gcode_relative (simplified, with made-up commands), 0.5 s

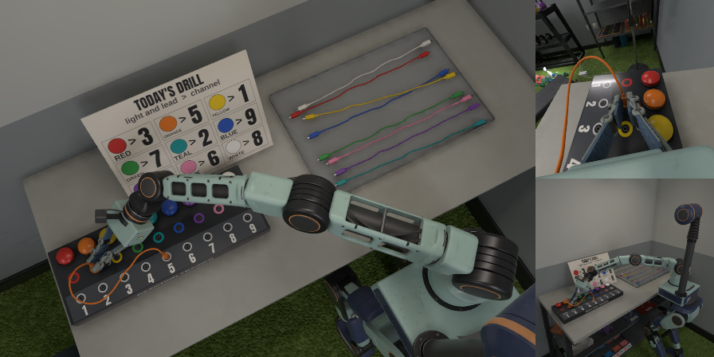R 458 730 70, -15 79 -59, 98 19 1, 11. Base. Camera 91 437 1178, 31 -15 -94, -45 -89 -1

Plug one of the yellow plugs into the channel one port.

G91 G1 X0.0 Y0.0 Z0.0 A0.2 B0.2 C0.1 S25.9
